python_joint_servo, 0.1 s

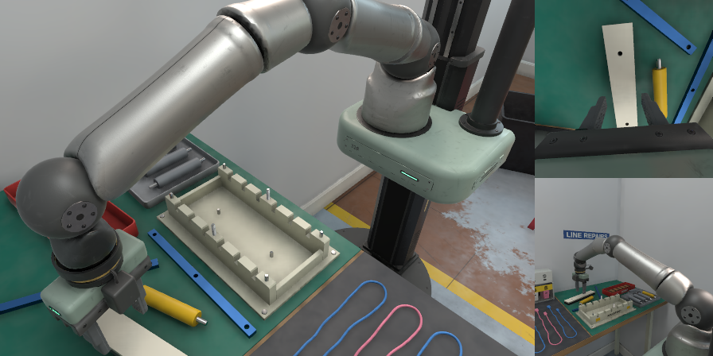R joints -7 60 -7 51 7 70 75, 736 50 55, 0 0 -100, -96 -27 0, 56. Torso joints 461. Base. Camera 786 392 539, -52 -57 -64, -73 68 -1
arm.servo_j([-0.126, 1.049, -0.131, 0.883, 0.119, 1.218, 1.312])
arm.gripper.move(0.056)
torso.move(0.461)
base.move(0.000, 0.000, 0.000)

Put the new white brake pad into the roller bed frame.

arm.servo_j([-0.126, 1.071, -0.130, 0.897, 0.122, 1.182, 1.310])
